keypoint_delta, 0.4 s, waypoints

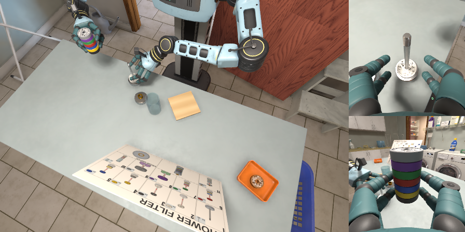R -351 535 541, 40 7 -91, -91 -1 -40, 43, tips 19 -29 131, 19 30 131, -19 30 131, -19 -29 130. L -193 659 489, -76 64 -12, -15 1 99, 62, tips 19 40 131, 19 -39 131, -19 -40 131, -19 40 131. Base. Camera 725, -1 93 38, 100 1 0

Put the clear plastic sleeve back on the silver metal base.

R502499500486500494513501506t500510498i500484496m500487497r500514497 L527436495514522485537523481t500500500i500499500m500500500r500500500 B500500500
